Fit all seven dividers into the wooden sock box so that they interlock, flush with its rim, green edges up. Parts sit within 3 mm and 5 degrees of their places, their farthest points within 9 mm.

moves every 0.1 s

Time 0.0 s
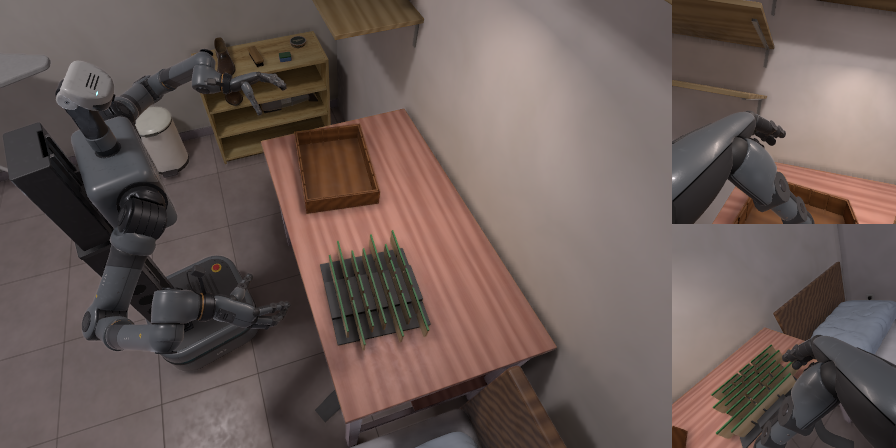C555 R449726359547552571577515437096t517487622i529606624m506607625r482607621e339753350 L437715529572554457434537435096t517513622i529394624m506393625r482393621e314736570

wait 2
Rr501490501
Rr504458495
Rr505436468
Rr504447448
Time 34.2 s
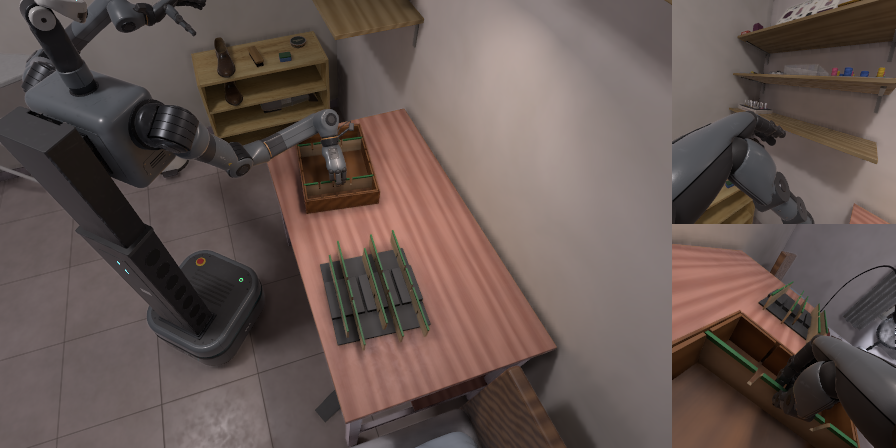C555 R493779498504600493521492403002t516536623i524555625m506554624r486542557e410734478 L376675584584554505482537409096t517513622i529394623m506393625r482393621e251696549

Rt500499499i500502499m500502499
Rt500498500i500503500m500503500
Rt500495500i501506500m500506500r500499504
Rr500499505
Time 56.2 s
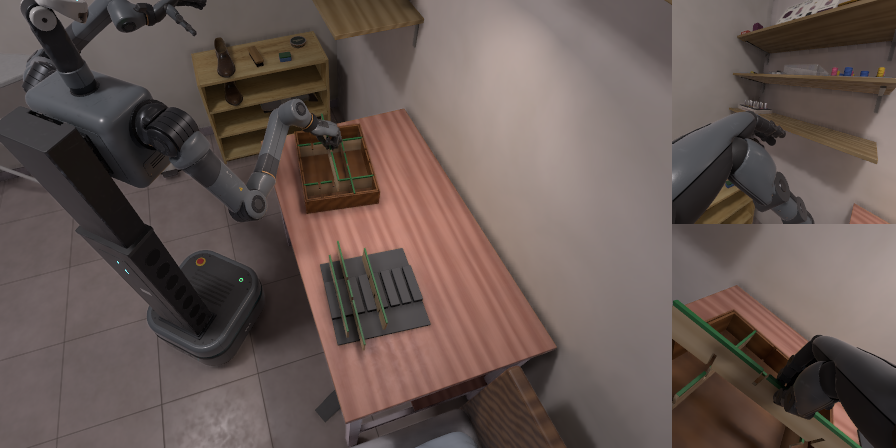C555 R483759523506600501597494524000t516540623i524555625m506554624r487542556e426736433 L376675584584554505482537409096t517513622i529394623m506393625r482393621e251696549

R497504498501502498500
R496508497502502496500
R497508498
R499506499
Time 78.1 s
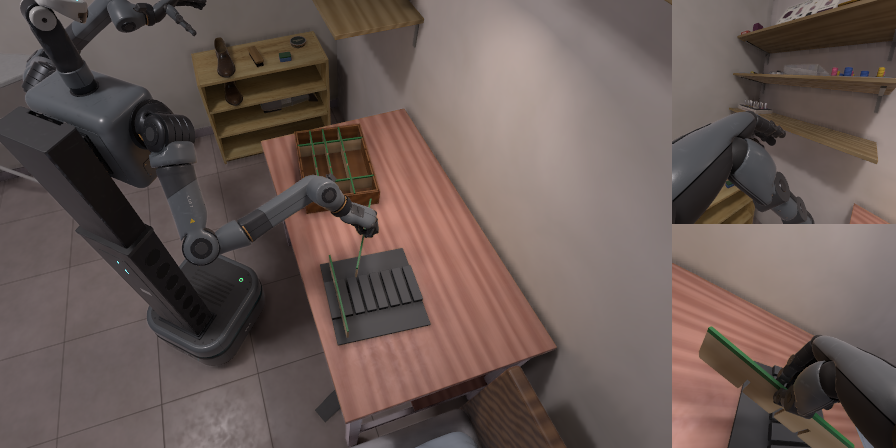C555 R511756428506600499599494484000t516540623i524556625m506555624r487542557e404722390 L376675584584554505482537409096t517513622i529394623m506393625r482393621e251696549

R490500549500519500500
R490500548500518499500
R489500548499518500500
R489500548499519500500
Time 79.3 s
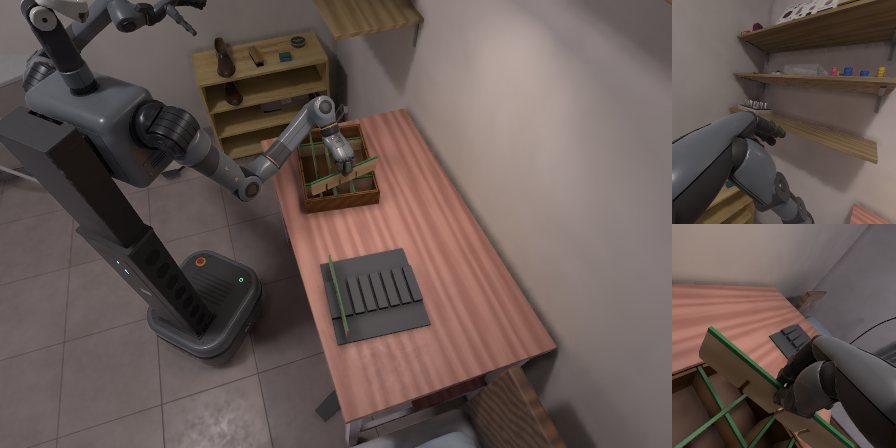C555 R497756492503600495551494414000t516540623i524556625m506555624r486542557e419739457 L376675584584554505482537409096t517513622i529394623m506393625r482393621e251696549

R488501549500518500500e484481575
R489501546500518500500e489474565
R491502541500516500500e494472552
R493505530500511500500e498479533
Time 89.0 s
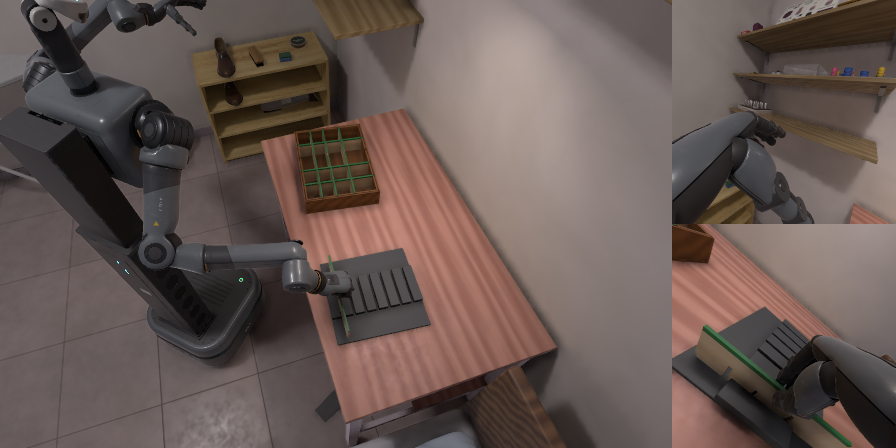C555 R492780386506600501596494529000t516538623i524555625m506554624r487540565e380719385 L376675584584554505482537409096t517513622i529394623m506393625r482393621e251696549

R500498500t505532485m500487493r500500497
R500491500t505531485i498482492r500500497
R500482500r500500497
R500468501r500500497e497497498
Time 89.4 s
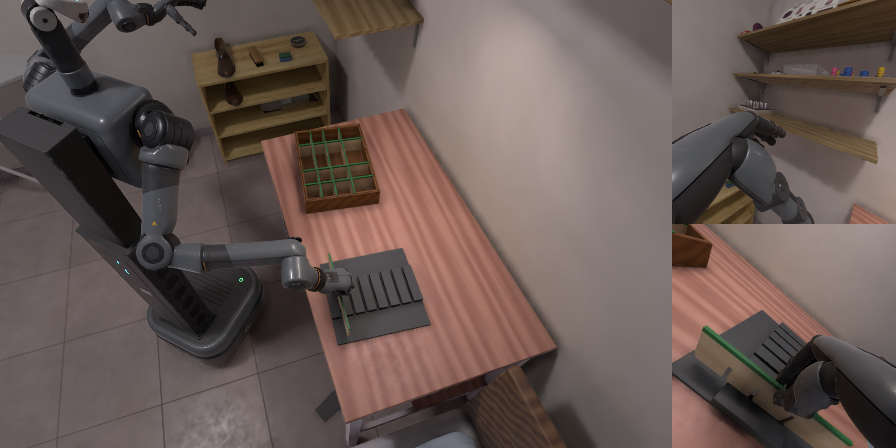C555 R492775386506600501596494529000t516539623i524555625m506554624r487540561e380717384 L376675584584554505482537409096t517513622i529394623m506393625r482393621e251696549

R500457502e498499500
R500457505500499501500r500501497e500499500
R499464511500497501500e502504503
R499478524501492500500e503506504
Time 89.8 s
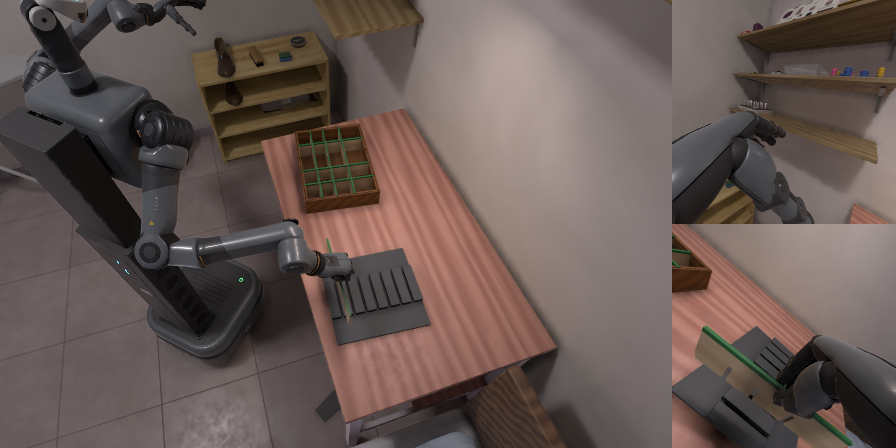C555 R492757390506600501594494532000t516539623i524555625m506554624r487541558e379718384 L376675584584554505482537409096t517513622i529394623m506393625r482393621e251696549

R499492537501488500500r500501498
R499498547500486500500
R499500552500485500500
R498500554500484500500
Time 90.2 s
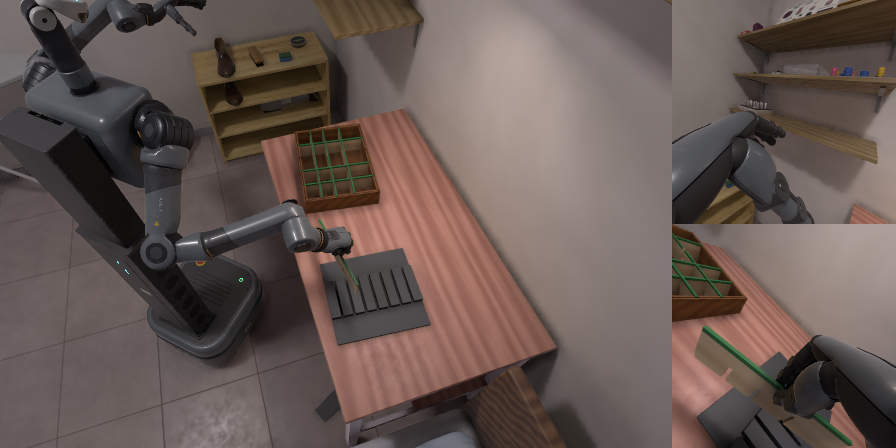C555 R492756411506600503585494552000t516539623i524555625m506554624r487542556e381720385 L376675584584554505482537409096t517513622i529394623m506393625r482393621e251696549

R498500554500484501500
R498501553500484501500
R499501553500484500500
R498501553500484500500
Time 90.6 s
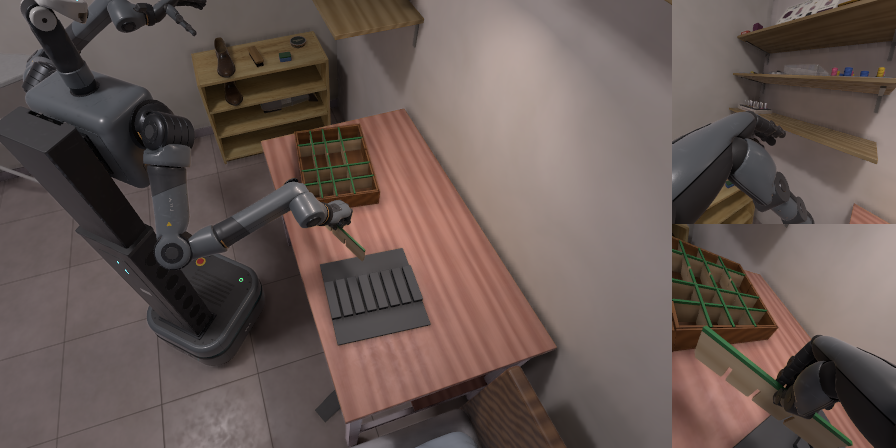C555 R491757434505600503570494571000t516539623i524555625m506554624r487542556e389721386 L376675584584554505482537409096t517513622i529394623m506393625r482393621e251696549

R498500554501484500500
R498500553501484500500
R499500553500484500500
R499500553500484500500
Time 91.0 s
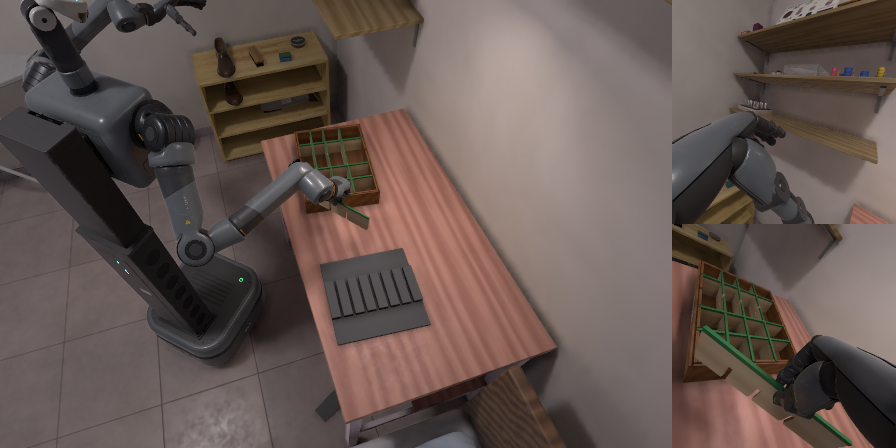C555 R490757458504600504550494586000t516539623i524555625m506554624r487542556e401723390 L376675584584554505482537409096t517513622i529394623m506393625r482393621e251696549

R498500553500484500500
R498500553500484500500
R499499553501484500500e533505523
R499499553501484500500
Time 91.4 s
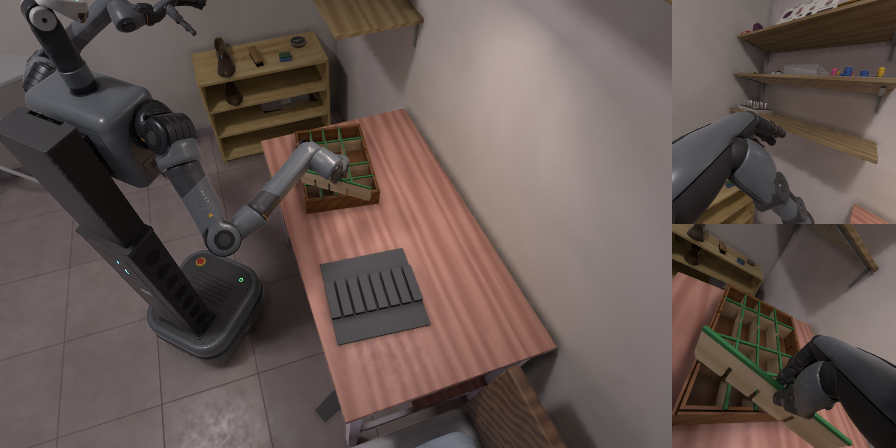C555 R489757482502600505527494596000t516539623i524555625m506554624r487542556e416725398 L376675584584554505482537409096t517513622i529394623m506393625r482393621e251696549

R498500553500484500500
R498500553500484500500i498481491r500501500
R499499553501485500500
R499499553501485500500
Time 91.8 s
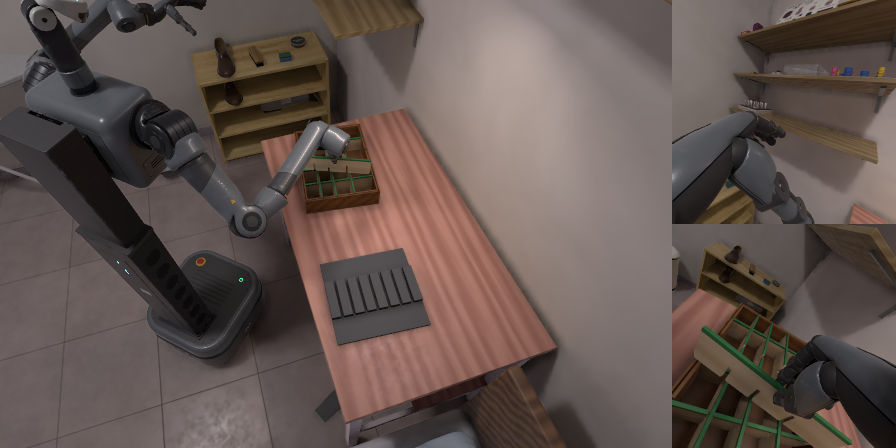C555 R488757506501600506503494600000t516539623i524554625m506554624r486543556e431724411 L376675584584554505482537409096t517513622i529394623m506393625r482393621e251696549

R499499553500484500500
R498500551500485500500
R498500547501486500500
R499503534501490500500
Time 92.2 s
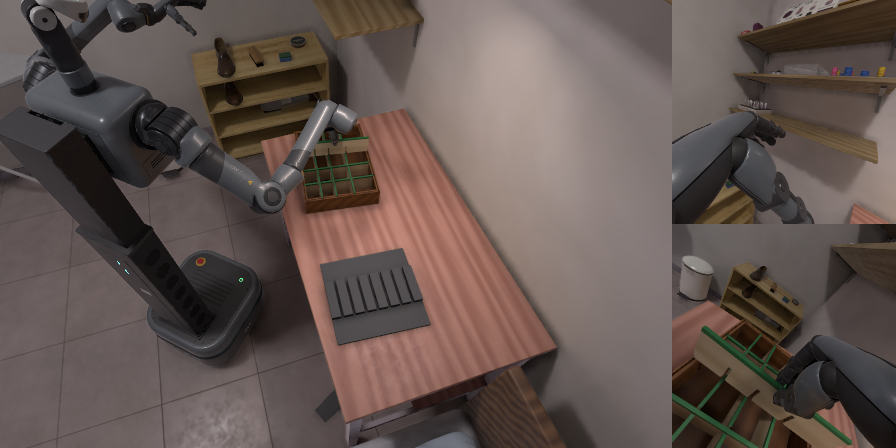C555 R487757528499600506480494598000t516539623i524554625m506554624r486543556e442722429 L376675584584554505482537409096t517513622i529394623m506393625r482393621e251696549

R500505521501494500500
R499506509
R499505502
R500503499500500500500
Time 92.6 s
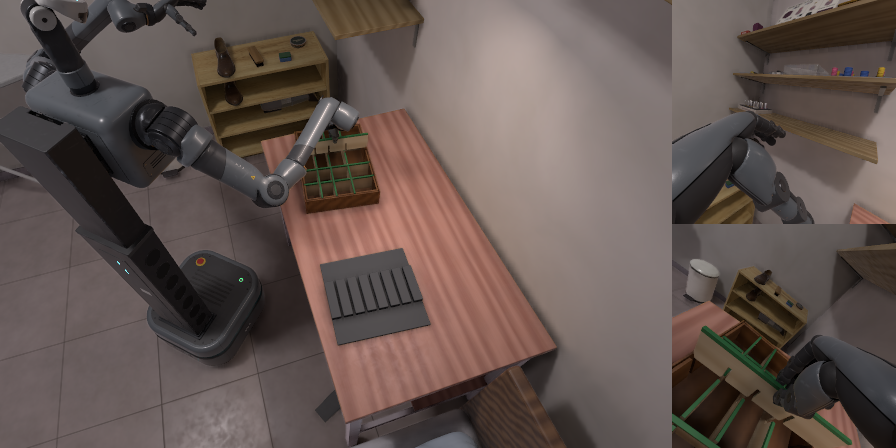C555 R487760532499600506476494597000t516539623i524554625m506554624r486543556e444722435 L376675584584554505482537409096t517513622i529394623m506393625r482393621e251696549

hold
hold
R497503500502501499500
R495506499504502499500
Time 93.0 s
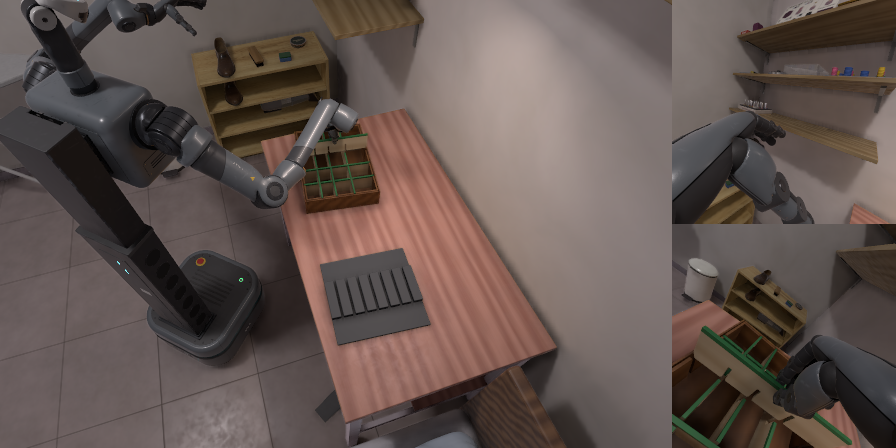C555 R486761532500600508477492597000t516539623i524554625m506554624r486543556e443722435 L376675584584554505482537409096t517513622i529394623m506393625r482393621e251696549

R497506499503501499500
R499505499
R500505500
R500506500
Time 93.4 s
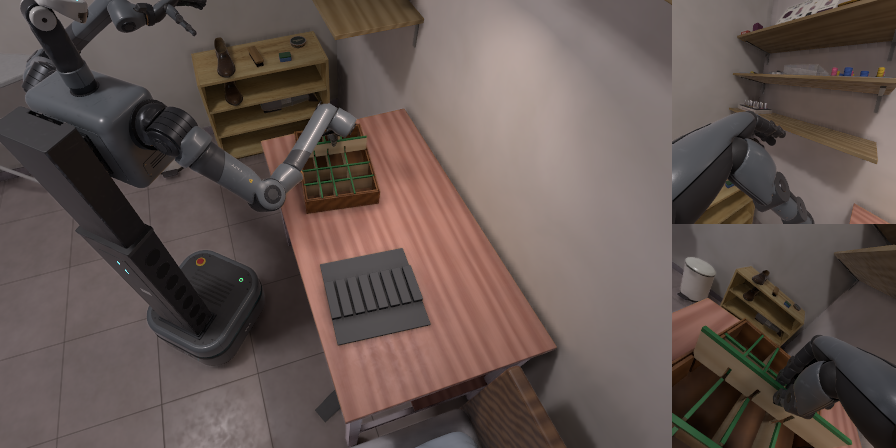C555 R486763531500600510477491597000t516539623i524554625m506554624r486543556e441724433 L376675584584554505482537409096t517513622i529394623m506393625r482393621e251696549

R500507500
R500508500
R499506500
hold
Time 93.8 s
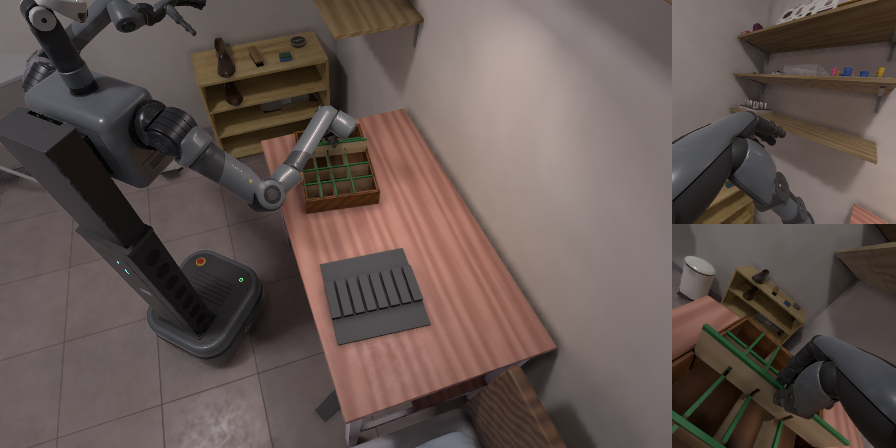C555 R486765531501600510478490597000t516539623i524554625m506554624r486543556e441724434 L376675584584554505482537409096t517513622i529394623m506393625r482393621e251696549

R499503500500500500500
hold
R499503500
R498507500498500499500
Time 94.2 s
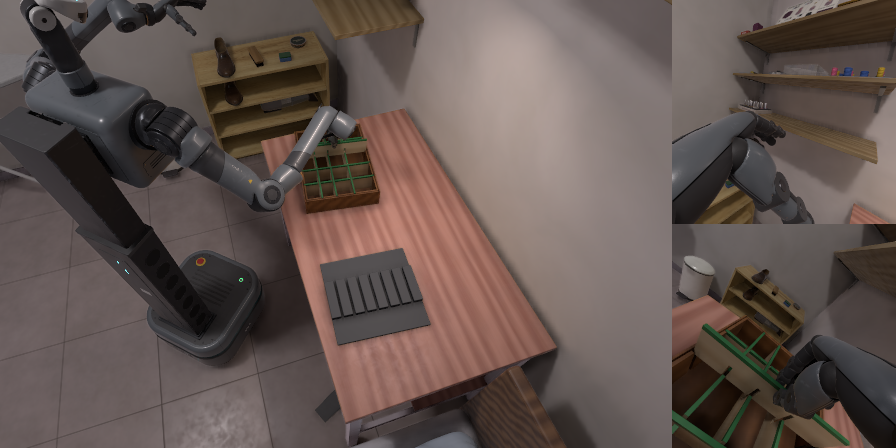C555 R486766531501600510478491597000t516539623i524554625m506554624r486543556e441725433 L376675584584554505482537409096t517513622i529394623m506393625r482393621e251696549

R498513501496500499500
R498521501
R499525500
R498528499
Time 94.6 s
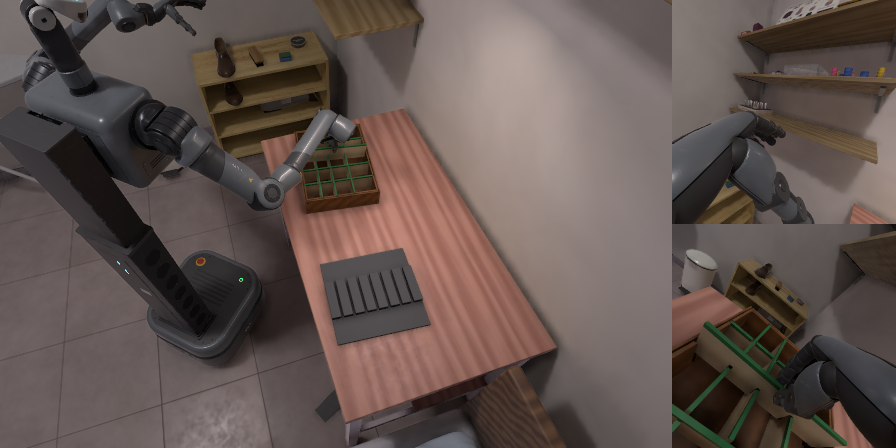C555 R486773532502600507478493597000t516539623i524554625m506554624r486543556e440725435 L376675584584554505482537409096t517513622i529394623m506393625r482393621e251696549

R498528498
R499521499
R499516499
R499510499
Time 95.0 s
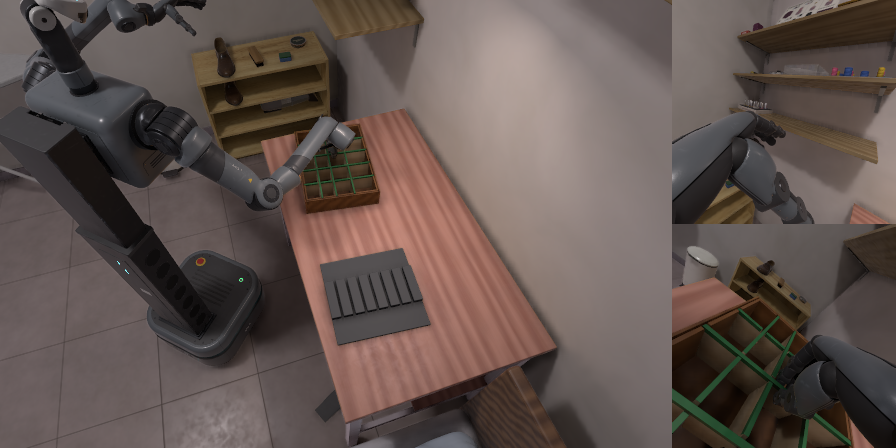C555 R486779532502600507478493597000t516539623i524554625m506554624r486543556e439727436 L376675584584554505482537409096t517513622i529394623m506393625r482393621e251696549

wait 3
Rt502517494i499491497m500493497
R500505499t499500500i500499500m500499500
Rt500499500i500501500m500501500
Rt500499500i500501500m500502500
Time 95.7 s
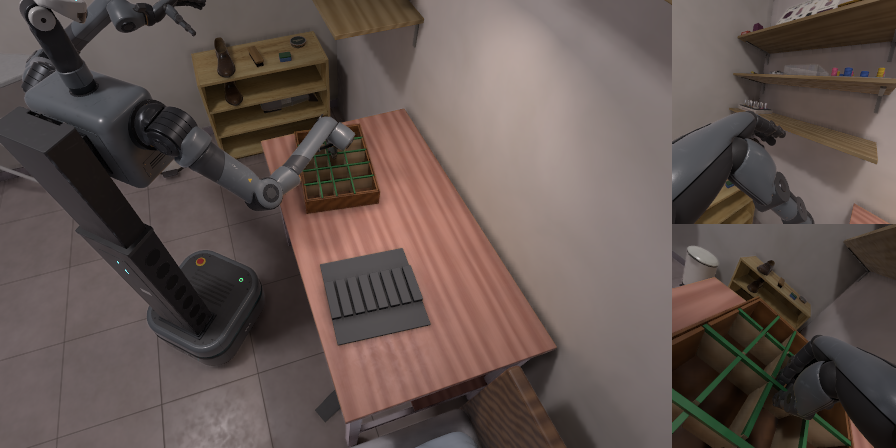C555 R486780532502600507478493597002t516536624i524556626m506555624r486543556e439727436 L376675584584554505482537409096t517513622i529394623m506393625r482393621e251696549

Rt500499500i500502500m500502500
R500502499t500498500i500502500m500503500
Rt501494500i501507499m500506500r500499504
Rt501496500i501507499m500506500r500499505
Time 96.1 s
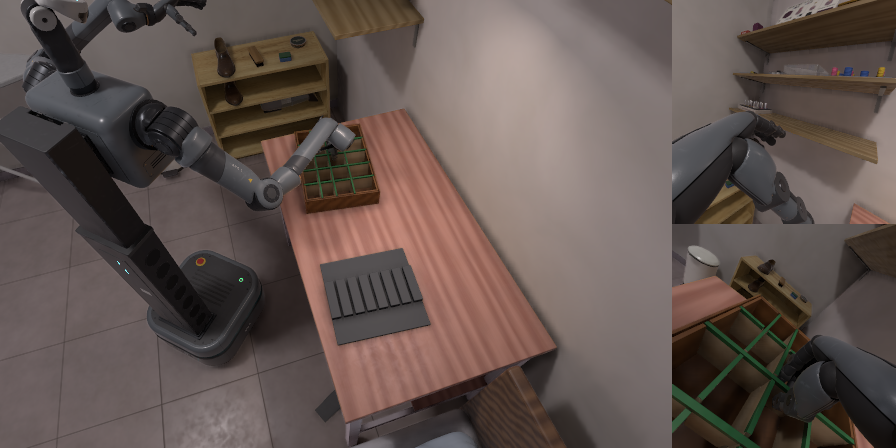C555 R486781532501600507478494597010t516533624i525560625m506560624r487542558e439727436 L376675584584554505482537409096t517513622i529394623m506393625r482393621e251696549

Ri500504499m500503500r500499505
Rr500499505
R500494500t500495500i500505500m500505501r500499505
R499486500t500489499i501511500m500511500r500499504
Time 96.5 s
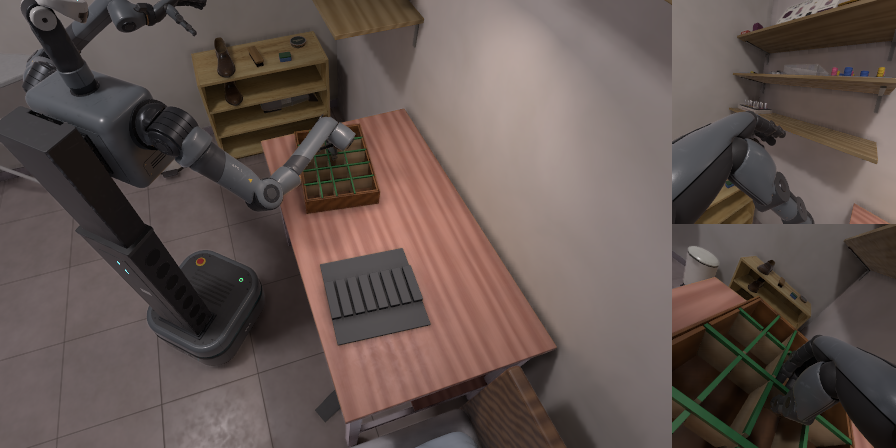C555 R486779532501600507478494597018t517530624i525565624m506564624r487541565e439727436 L376675584584554505482537409096t517513622i529394623m506393625r482393621e251696549

R499473500500500499500t500484499i501515500m500516500r500499503
R499460500501500498500t500485500i501513500m500514500
R496454498504499496500e500497487
R493453495507499493500
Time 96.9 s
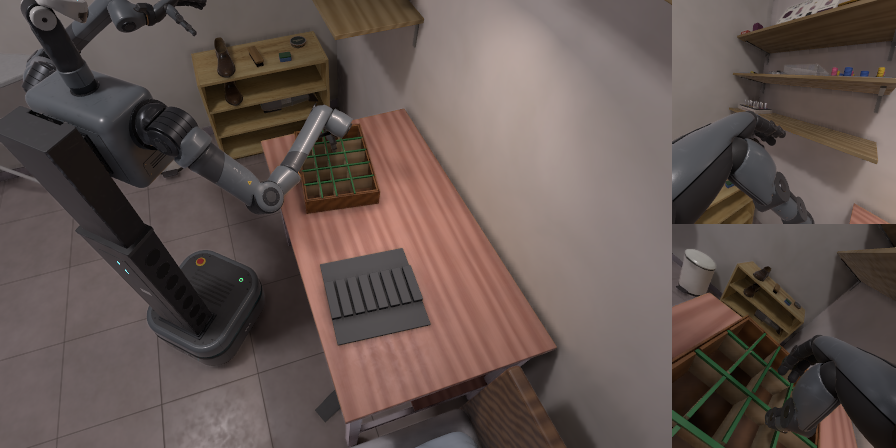C555 R485761531507599511477491597049t517514624i527579624m506580625r487540567e440725432 L376675584584554505482537409096t517513622i529394623m506393625r482393621e251696549

R491454493510500490500
R490457492511500488500
R489469492512499487500
R490483492512499487500
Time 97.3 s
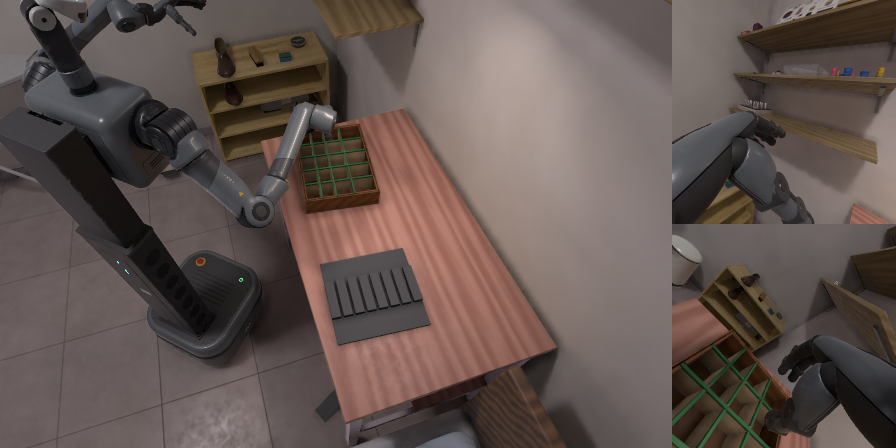C555 R481745528525593528474479594050t516513624i527580624m506580625r487540567e434726420 L376675584584554505482537409096t517513622i529394623m506393625r482393621e251696549

R490494491512499487500
R490500491513500487500
R490503491513500487500
R490503491512499486500
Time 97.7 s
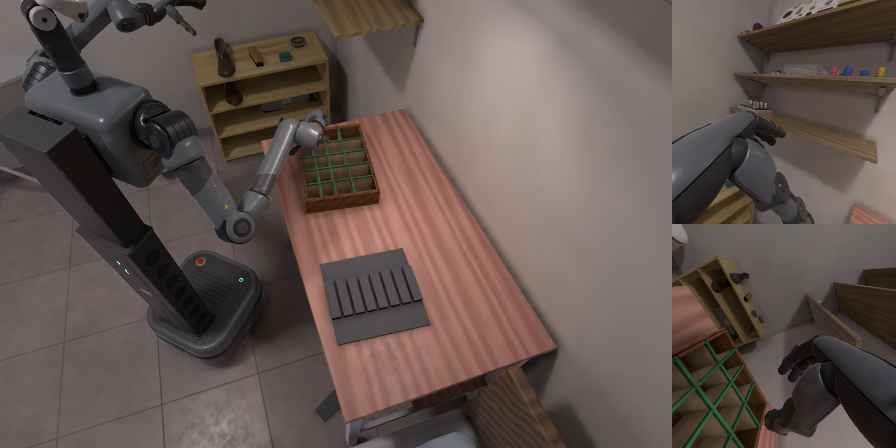C555 R477744524542579545468467589050t516513624i527580624m506580625r487540567e421730410 L376675584584554505482537409096t517513622i529394623m506393625r482393621e251696549

R490503491512499487500
R491503492511500488500
R493502494509500491500
R495501496506500494500
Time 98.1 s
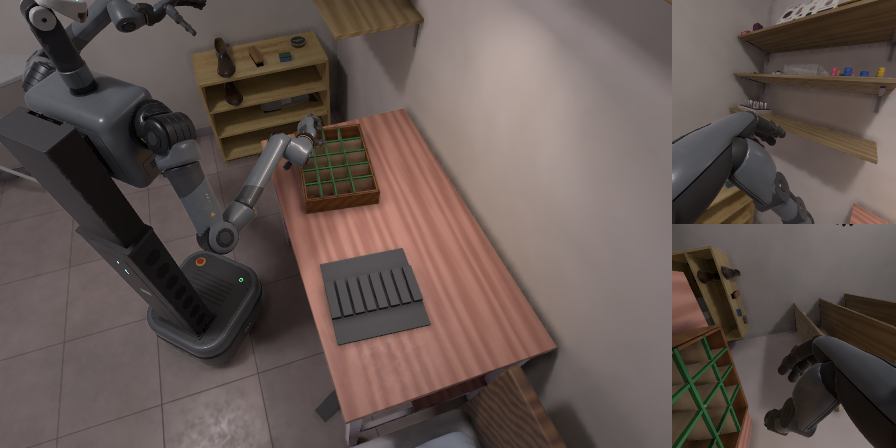C555 R474744521554563556462459583050t516513624i527580624m506580625r487540567e410731403 L376675584584554505482537409096t517513622i529394623m506393625r482393621e251696549

R498501498
R500501499501500499500
hold
R500501500
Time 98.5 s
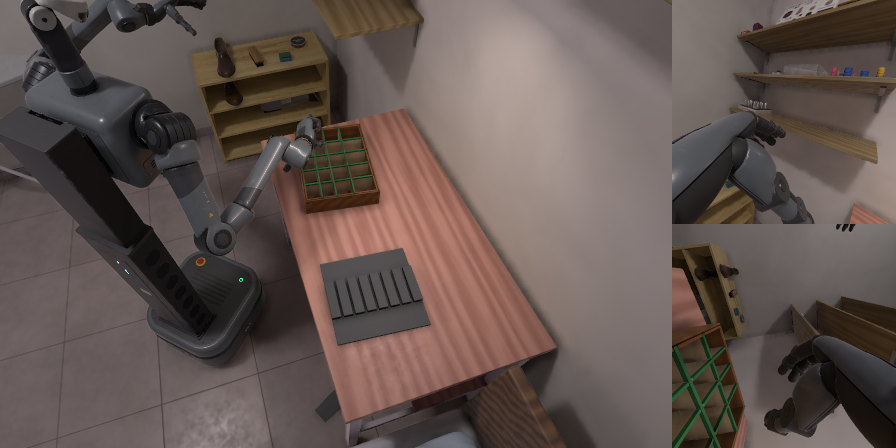C555 R474744521555561557462458582050t516513624i527580624m506580625r487540567e409730401 L376675584584554505482537409096t517513622i529394623m506393625r482393621e251696549

hold
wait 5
R500500501
hold
hold
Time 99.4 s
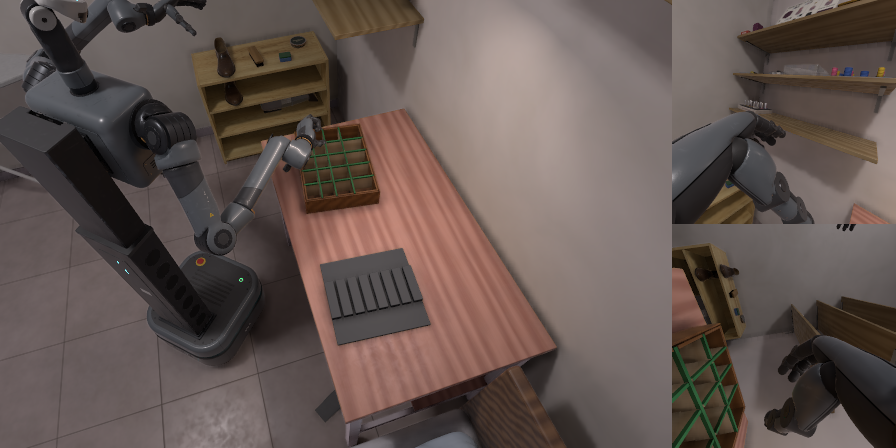C555 R474744521555561557462458582050t516513624i527580624m506580625r487540567e409730402 L376675584584554505482537409096t517513622i529394623m506393625r482393621e251696549

hold
hold
hold
hold
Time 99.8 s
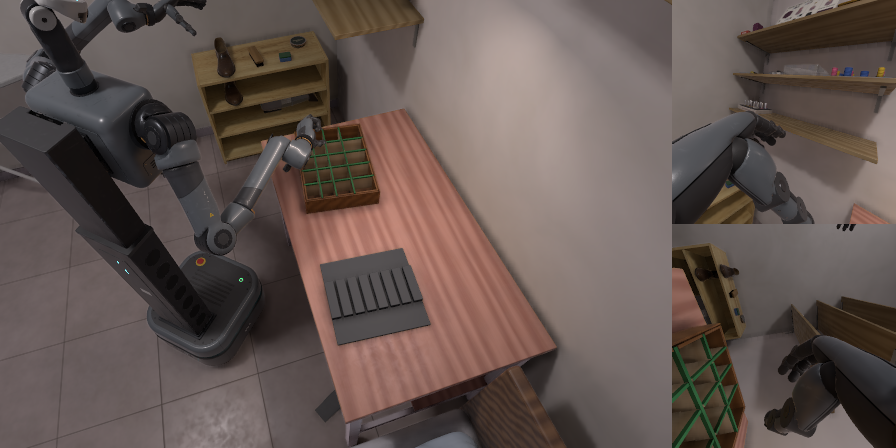C555 R474744521555561557462458582050t516513624i527580624m506580625r487540567e409730402 L376675584584554505482537409096t517513622i529394623m506393625r482393621e251696549

hold
hold
hold
hold
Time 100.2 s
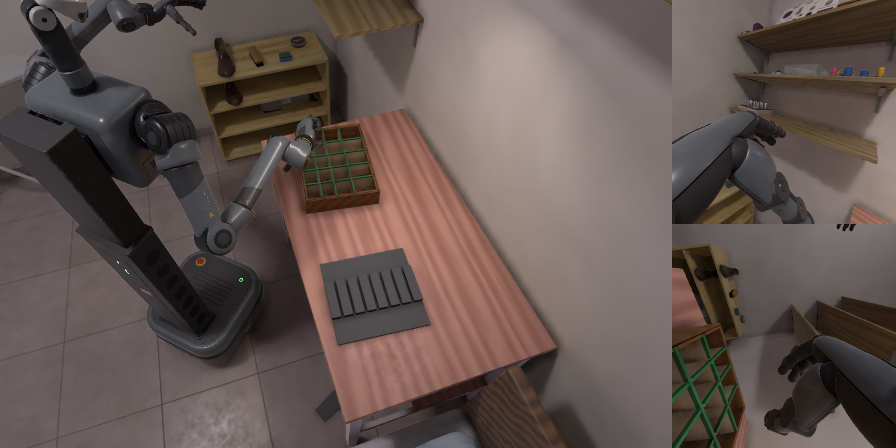C555 R474744521555561557462458582050t516513624i527580624m506580625r487540567e409730402 L376675584584554505482537409096t517513622i529394623m506393625r482393621e251696549

done
